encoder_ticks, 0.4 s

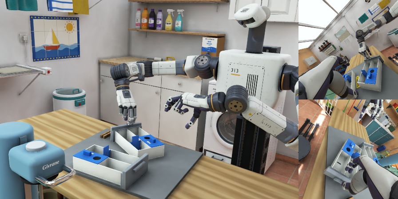R joints 41 79 -38 104 103 -73 -45, 466 -384 101, -3 -11 -99, 44 89 -11, 33, tips 14 21 124, 23 69 125, 6 69 125, -10 41 59, -22 41 53. L joints 57 22 -47 99 87 -52 -22, 535 -86 207, 8 -56 -82, -19 80 -57, 80, tips 15 1 124, 24 -94 125, 6 -94 125, -10 -40 66, -21 -39 59. Torso joints 674. Base. Camera 1386 418 541, -77 -58 -27, -61 79 4
2518,2943,1620,3229,3221,1216,1532,33,14,21,124,23,69,125,6,69,125,-10,41,59,-22,41,53,2693,2299,1511,3176,3033,1452,1800,80,15,1,124,24,-94,125,6,-94,125,-10,-40,66,-21,-39,59,674,0,0,2048

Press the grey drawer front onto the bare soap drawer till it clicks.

2554,2949,1668,3294,3206,1314,1744,34,15,22,124,24,71,126,6,71,126,-10,41,62,-22,40,58,2706,2343,1509,3243,2942,1456,1947,80,15,1,124,24,-94,125,6,-94,125,-10,-40,65,-21,-39,59,674,0,0,2048
